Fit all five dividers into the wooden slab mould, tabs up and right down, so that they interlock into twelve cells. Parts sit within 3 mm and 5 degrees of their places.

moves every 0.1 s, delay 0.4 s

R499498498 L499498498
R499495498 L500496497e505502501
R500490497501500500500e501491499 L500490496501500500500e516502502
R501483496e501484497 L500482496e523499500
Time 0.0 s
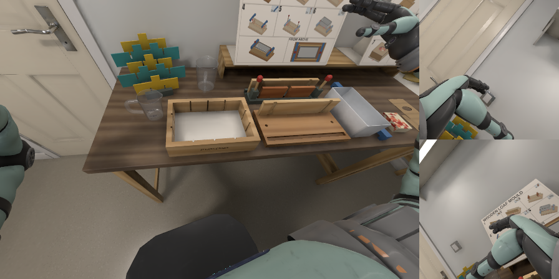C557 R571518339402499521520482596081t513490603i518589604m503590605e625578261 L454493329557498582581513443081t513510603i518411604m503411605e409560278 E481545

R500477496e502477497 L500477496e526493497
R500473496e503472498 L500473496e527488497
R499473498e503473499 L500473497e524486497
R499475500e502474499 L499476499e520485495
R499478500e502476497 L499479500e516486493
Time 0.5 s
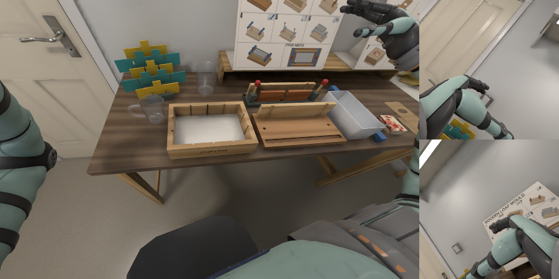C556 R570518340402499520520481596081t513490603i518589604m503590605e624580262 L453492331558498582581513443081t513510603i518411604m503411605e414564281 E481545

R499479499e501477497 L499480500e514486493
R499478498e502476498 L499478499e516484494
R499478499e502476498 L499479498e516485494
R499480499e501477498 L499480499e514485494
R499480499e501478498 L499481500e515485494
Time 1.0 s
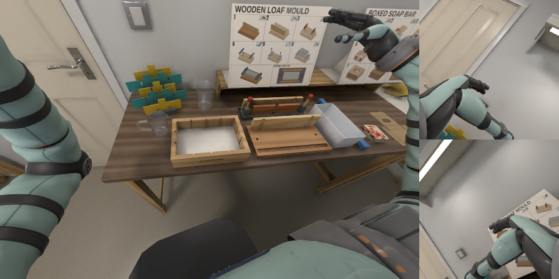C552 R568519348402499520520481596081t513490603i518589604m503590605e623579269 L450493338557498582581513443081t513510603i518411604m503411605e424570286 E481545

R499479499e502477498 L498480499e518484495
R499480500e501478498 L498481499e519485495
R499483500e501479498 L499483500e520486494
R498486499e500481496 L499487500e521488493
R498492499e500488497 L499493500e523494494
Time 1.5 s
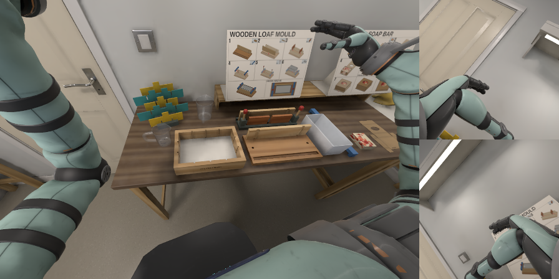C550 R565520354402499520520481596081t513490603i518589604m503590605e622579274 L448495344557498582582513444081t513510603i518411604m503411605e430574289 E481545

R499497499 Le517498498
R499499499499500500500
hold
hold
hold
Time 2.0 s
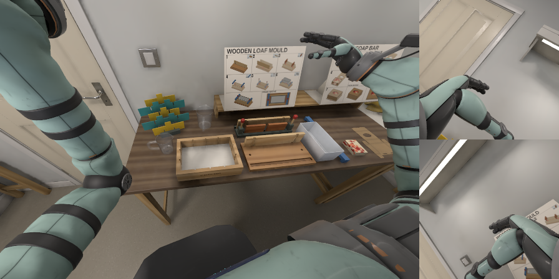C548 R564524358402499520520481596081t513490603i518589604m503590605e621579276 L447499348557498582582513444081t513510603i518411604m503411605e440577289 E481545

L499497497500500500500 B500500497
B501501488
B502502476
B503502464
R499498499 B505502453
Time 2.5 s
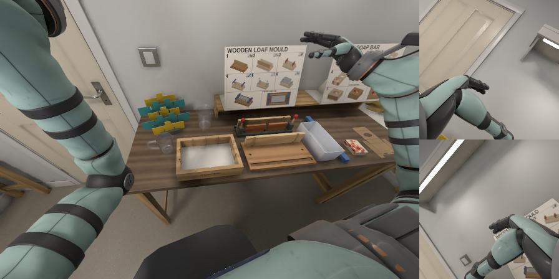C548 R564524358402499520520483596081t513490603i518589604m503590605e622578275 L447499348557498582582513444081t513510603i518411604m503411605e442577289 E481545

B506503443
B506504435
B506504430
L499498496 B507504427
B507504425
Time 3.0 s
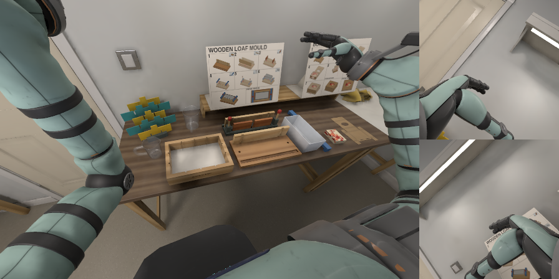C548 R564524358402499520520482596081t513490603i518589604m503590605e621578278 L446499348557498582582513444081t513510603i518411604m503411605e441577288 E481545

B506504426
B506504430
B506504437
B505503444
B504502453
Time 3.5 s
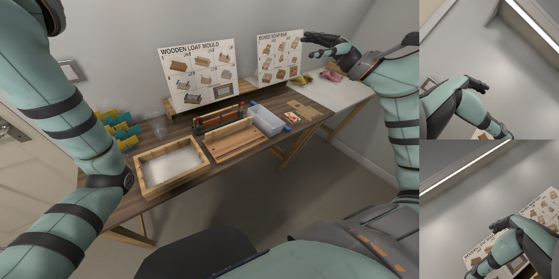C548 R564524358402499520520482596081t513490603i518589604m503590605e621578275 L447499348557498582582513444081t513510603i518411604m503411605e442577289 E481545

B504502465
B503502477
B501501489
hold
hold
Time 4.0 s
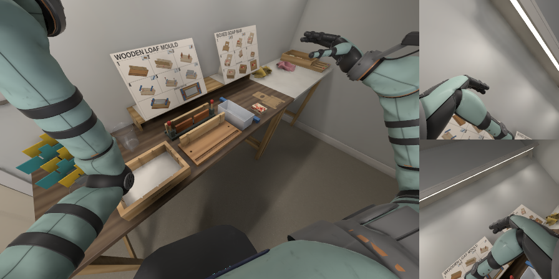C548 R564524358402499520520482596081t513490603i518589604m503590605e621578277 L446499348557498582582513444081t513510603i518411604m503411605e441577288 E481545

hold
hold
hold
hold
hold
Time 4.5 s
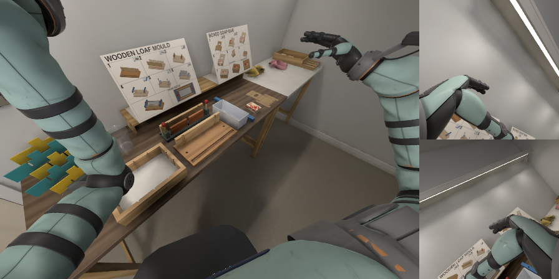C548 R564524358402499520520482596081t513490603i518589604m503590605e622578275 L446499348557498582582513444081t513510603i518411604m503411605e442577289 E481545

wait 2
E513499
E540497
E574495
E604493
E624491
E630491
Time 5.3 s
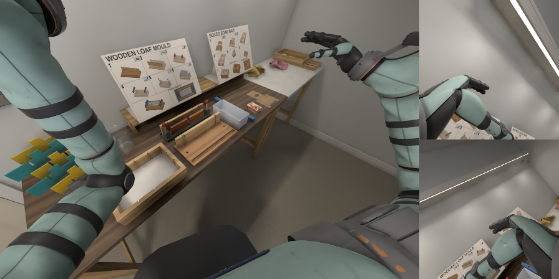C548 R565524357402499521521482596081t513490603i518589604m503590605e622578274 L448499348558498582581513443081t513510603i518411604m503411605e443577290 E482545

E621491
E597493
E562496
hold
hold
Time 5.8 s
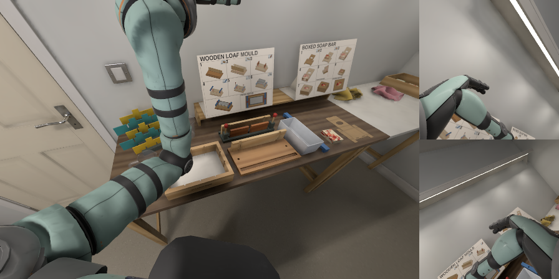C546 R620524305427499568567482572081t513490603i518589604m503590605e626579204 L515499358592498540540513409081t513510603i518411604m503411605e480577310 E513543

hold
hold
hold
hold
hold
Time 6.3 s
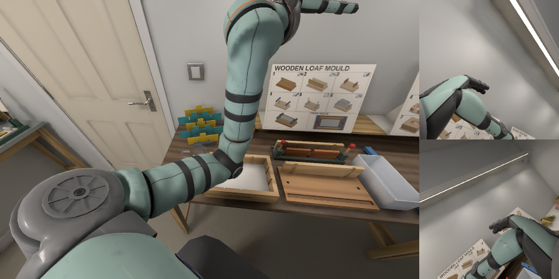C544 R638525258455499589588482544081t513490603i518589604m503590605e609579162 L557500344600498506507513401081t513510603i518411604m503411605e508578311 E533542

hold
Li501500500
Li502500500m501500500
Lm502500500
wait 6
L498499498502499503500e494499508
L498501497505497506500e486498518
L497505497507496510500e479497526
L497513499508494514500e471494533
L496522503508491518500e462492537
L494532510509488521500e453488538
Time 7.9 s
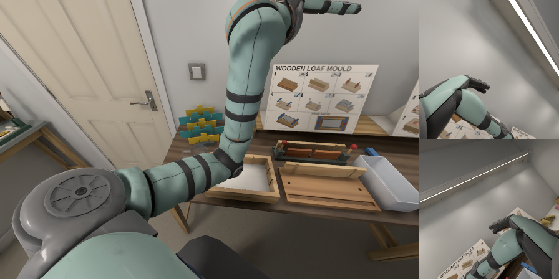C544 R638525258455499589588482544081t513490603i518589604m503590605e608579162 L557500344600499506506513401081t513510603i520411604m505411605e507578313 E533542

L488542519508486524500e446485537
L480551528507483526500e442482533
L469554536506480527500e440479527
L459554541505479526500e441478519
L452550541504479524500e444478512
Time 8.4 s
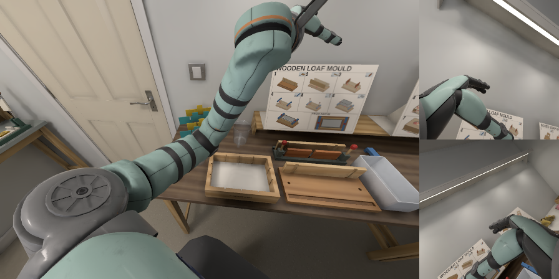C544 R638525258455499589588482544081t513490603i518589604m503590605e608579162 L556511346594526524515533407081t513510603i520411604m505411605e489574330 E533542

L448542537502480521500e452479506
L450533530502482517500e460482502
L459523522501486513500e470486500
L472513514500491508500e482491499
L487505506500496504500
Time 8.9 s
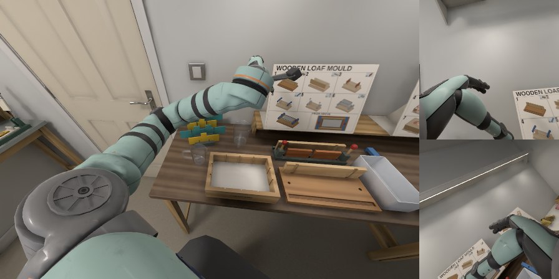C544 R638525258455499589588482544081t513490603i518589604m503590605e609579161 L538542366557558559528554420081t513510603i520411604m505411605e456563343 E533542

hold
hold
L499498499
hold
hold
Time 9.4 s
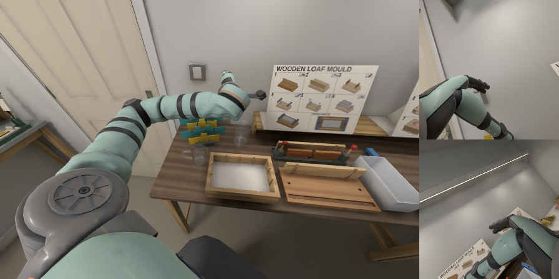C544 R638525258455499589588482544081t513490603i518589604m503590605e609580162 L519555378530565570533562429081t513510603i520411604m505411605e442557344 E533542

hold
L497498499
L497497499
hold
hold
hold
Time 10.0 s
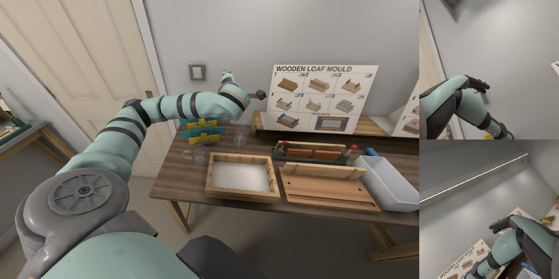C544 R638525258455499589588482544081t513490603i518589604m503590605e609580162 L519555378530565570533562428081t513510603i520411604m505411605e442557344 E533542

L496503502499500502500t500496501i500508501m500505500
L493508506497499504500t500490501i500513501m500511500
L488515511494499506500t500489501i500514501m500512500
L484522516492499509500t500487500i500511500m500512500
L480527520490499512500t500489500i500511500m500512500e486494498
L479530522489499513500t500489500i500511500m500512500e488493498
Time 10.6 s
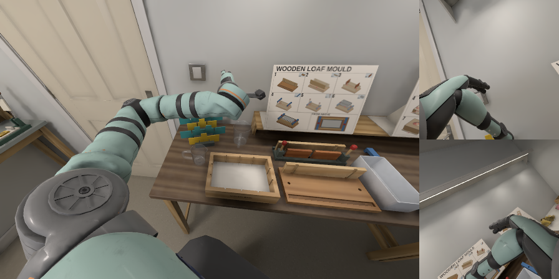C544 R638525258455499589588482544081t513490603i518589604m503590605e609580162 L518555378529566569532562428081t513510604i520413605m505411605e441557344 E533542

L479532523488498514500t500487500i500511500m500512500
L478531523488498514500t500489500i500505500m500507500
L478532522489499514500t500497500i500504500m500505500
L479532522489499514500t500497500m500504500
L479532523488498513500t500497499i500504499m500502499
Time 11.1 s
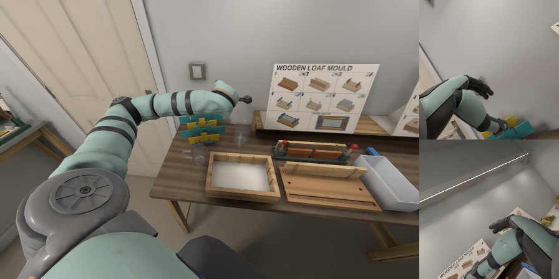C544 R638525258455499589588482544081t513490603i518589604m503590605e609579161 L509568387513580558522555419048t513492605i520433606m505430605e434555342 E533542

L479532523489498513500t501486497i499508498m500507498
L479532523489499514500t500499500i500501500m500501500
L480531522489499513500t500492498i500503499m500505499
L482527519491499511500t499505501i501496501m500497501e512504502
L485523516493499510500m500498501
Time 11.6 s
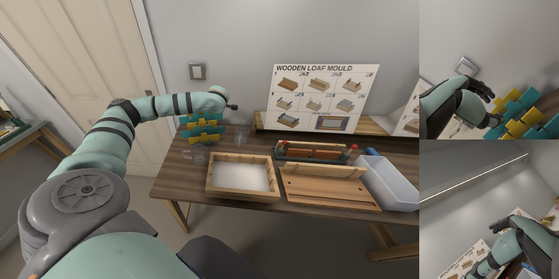C544 R638525258455499589588482544081t513490603i518589604m503590605e609579161 L497588400488592538512540409030t513483605i520440605m505440605e433557342 E533542

L489515511495499507500
L493509506497500504500
L497503502498500502500
L499500500
hold
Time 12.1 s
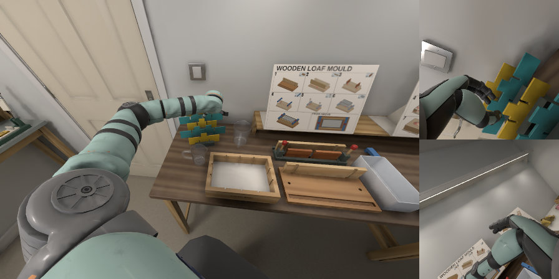C544 R638525258455499589588482544081t513490603i518589604m503590605e609579161 L486605411465592520507524403024t513478604i520442605m505442605e438560342 E533542

hold
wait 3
L500499500
hold
hold
hold
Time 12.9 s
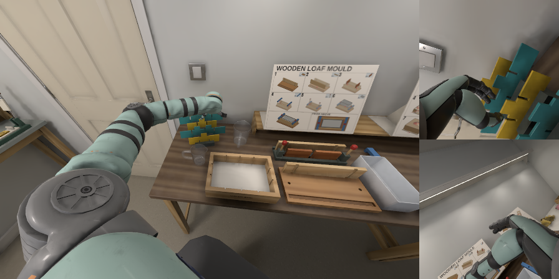C544 R638525258455499589588482544081t513490603i518589604m503590605e609579161 L485608413461591516507520402027t512481604i520441605m505441605e440561343 E533542

L500503498t500495500i500505500m500505500
L500508497
L500512498i500506500m500506500
L499514499t500496500i500506500m500506500
L499512499i500506500m500506500
L499507499501501500500t500497501i500506500m500506500
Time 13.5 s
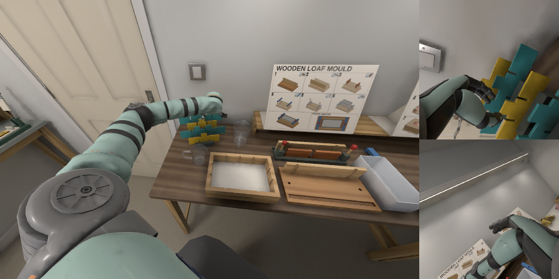C544 R638525258455499589588482544081t513490603i518589604m503590605e609579161 L485609413461591516507520402026t512480604i520441605m505441605e441562343 E533542

L499503499t500496501i500506500m500506500
Lt500496500i500506500m500506500
Lt500494500i500506500m500506500
L499499499t500493499i499503499
Li499501499m500501499
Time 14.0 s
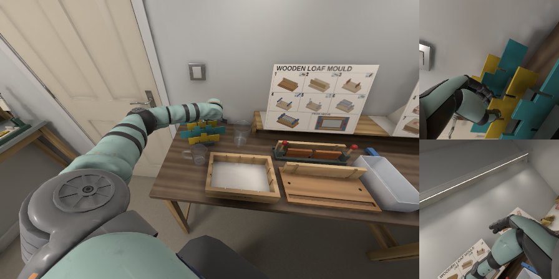C544 R638525258455499589588482544081t513490603i518589604m503590605e609579161 L485615412461591517506521402011t512474604i520451606m505451606e441565342 E533542

Lt501492497i498505498m500504497
Lt502485494i498510497m499508495
Lt503480491i497513495m499512494
hold
hold
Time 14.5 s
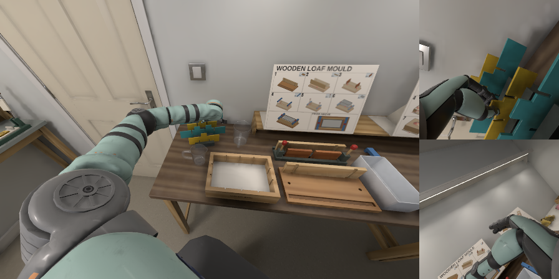C544 R638525258455499589588482544081t513490603i518589604m503590605e609579161 L485616412461591517506521402001t512469605i520455606m506456606e441565342 E533542

Li497509496
hold
hold
hold
hold
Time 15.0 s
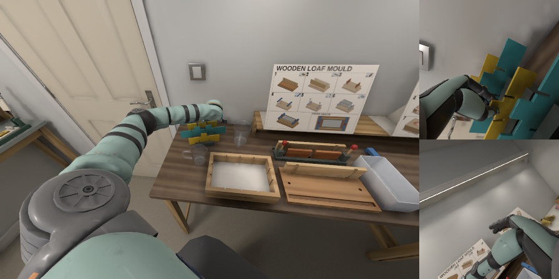C544 R638525258455499589588482544081t513490603i518589604m503590605e609579161 L485616412461591517506521402000t512468604i521457606m502458605e441565342 E533542

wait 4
L499495499
L499490499
L500482499
L500476499
L499472499
L499472499
L499478500
L499485500
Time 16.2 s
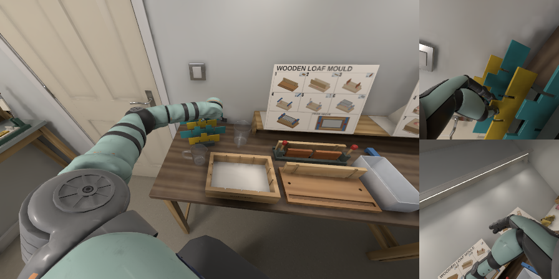C544 R638525258455499589588482544081t513490603i518589604m503590605e609579161 L485612412462591517506521402000t512468604i520457606m502458605e441563342 E533542

Le501494501
L499497499
hold
hold
L501498496499502500500
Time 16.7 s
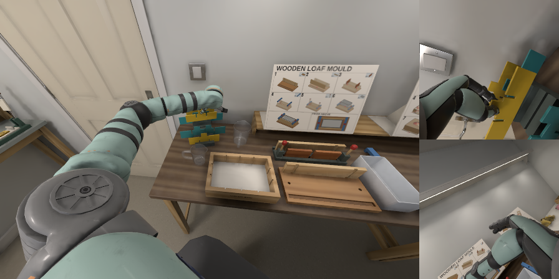C544 R638525258455499589588482544081t513490603i518589604m503590605e609579161 L485600413461591518506521402000t513468604i520457606m502458605e439559343 E533542

L503498491499505500500
L506498485500509500500
L509498480499513500500
L511498477498516500500
L512498475499518500500
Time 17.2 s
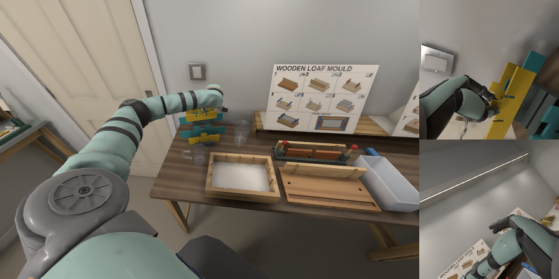C544 R638525258455499589588482544081t513490603i518589604m503590605e609579161 L486600412461591517504521402000t513468604i520457606m502458605e439557343 E533542

L513498473499518501500
L514499473498518501500
L514499474498518500500
L513499473498518500500
L513499473498518501500
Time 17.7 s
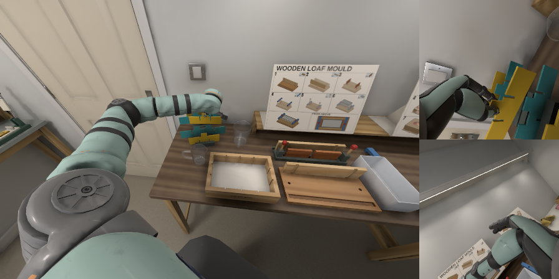C544 R638525258455499589588482544081t513490603i518589604m503590605e609579161 L492599401467591526479520404000t513468604i520457606m502458605e431556341 E533542

L513499473498518501500
L513499473498518500500
L513500474498519500500e492495497
L513500474498519500500e495495498
L514500474498518500500e497496499
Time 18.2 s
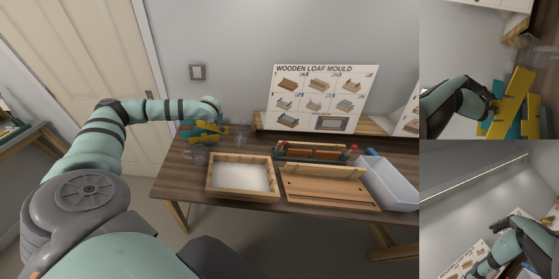C544 R638525258455499589588482544081t513490603i518589604m503590605e609579161 L499599388474591533450517415000t513468604i520457606m502458605e425555339 E533542

L513500474498518500500e498498499
L513500474498518500500
L513501474498518501500
L514501474498519501500
L514501474499519500500
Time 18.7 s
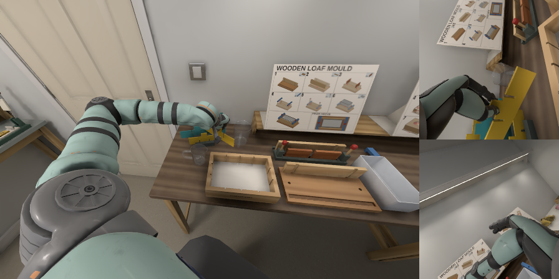C544 R638525258455499589588482544081t513490603i518589604m503590605e609579162 L508600373487592538422514440000t513468604i520456606m502458605e422553338 E533542

L513501474499518500500
L513501475498518500500
L513501474498518500500
L513501474498518500500
L513502475498518500500
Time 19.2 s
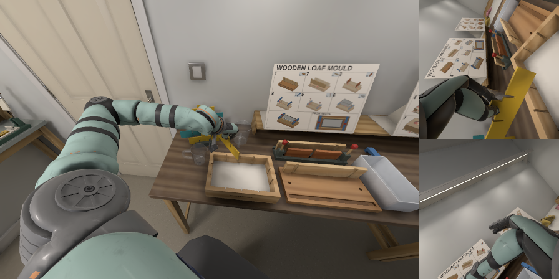C544 R638524258455499589588482544081t513490603i518589604m503590605e609579161 L517600358499592538405511470000t513468604i520456606m502458605e421552338 E533542

L513504476498517501500
L511506479499515501500
L508512483499512500500
L505516488499508500500
L502514494499504500500
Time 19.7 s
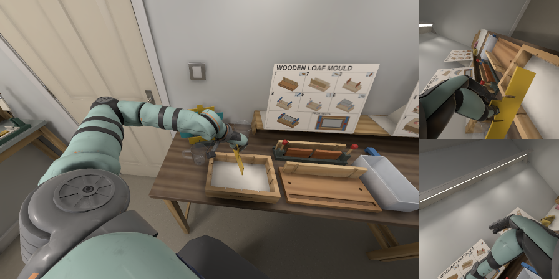C544 R638524258455499589588482544081t513490603i518589604m503590605e609579161 L525602344511594534401510504000t513468604i520456606m502458605e425553339 E533542

L500510498
L499505499
hold
hold
hold
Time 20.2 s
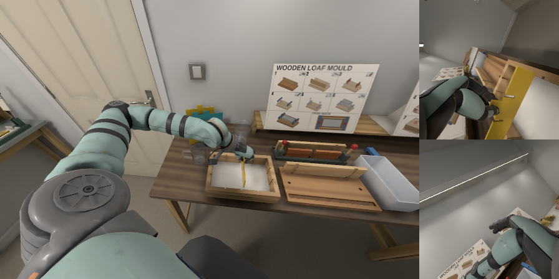C544 R638524258455499589588482544081t513490603i518589604m503590605e609579161 L530609336516594529403509523000t513468604i520456606m502458605e429558340 E533542

L498499501500501500500
L497501501
L497502501
L498503501
L499503501
L499502501
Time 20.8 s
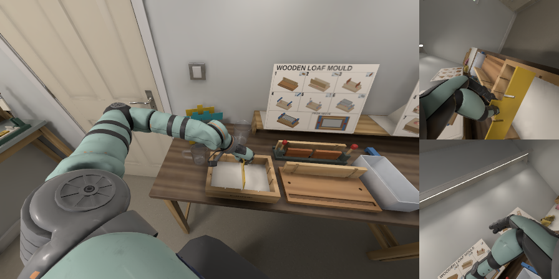C544 R638524258455499589588482544081t513490603i518589604m503590605e609579162 L529611336516594529403509524000t513468604i520456606m502458605e429559340 E533542

L499503500501500500500
L499504499502500500500
L499503497503500500500
L498503496504500499500
L498502497
